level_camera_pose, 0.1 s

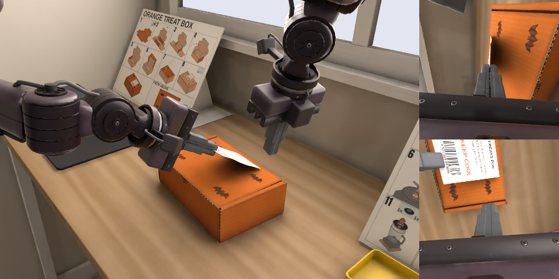R 107 312 567, -13 97 23, 87 0 49, 0. L -1 334 600, 71 52 47, -44 85 -29, 0. Base. Camera 471, 0 47 88, 100 0 0
R527578392487597523587500549000 L500584400571552547456585471000 B500500500

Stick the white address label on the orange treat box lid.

R521580401488597523589500545000 L498588399568559544451581468000
